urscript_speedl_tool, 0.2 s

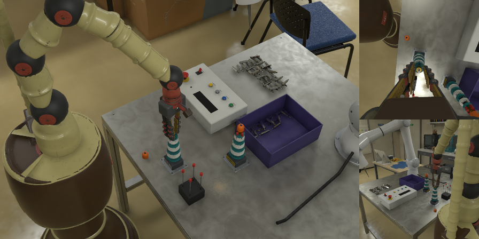R -33 1297 1102, 0 100 0, 70 0 72, 25. Base. Camera 1498, 0 74 67, 100 1 0

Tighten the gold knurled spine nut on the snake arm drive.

speedl(in_tool([-0.002, -0.003, -0.002, 0.04, -0.01, -1.93]), a=5)
rq_move(241)
set_base([0.000, 0.000, 0.00])
